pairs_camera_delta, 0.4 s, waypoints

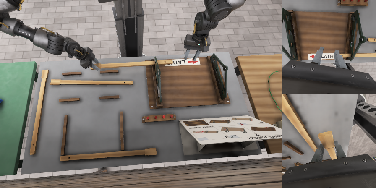R -268 -176 969, 40 30 86, -7 -93 36, 35. L 258 -189 824, -5 54 84, -99 -15 3, 36. Base. Camera 920, 2 -36 -93

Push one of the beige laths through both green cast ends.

R: position x=+150 y=-11 z=+7 rotation rx=+0.1 ry=+0.4 rz=-0.2 grip=-35 | L: position x=+0 y=+0 z=+0 | base forward=+0 left=+0 turn_left=+0.0
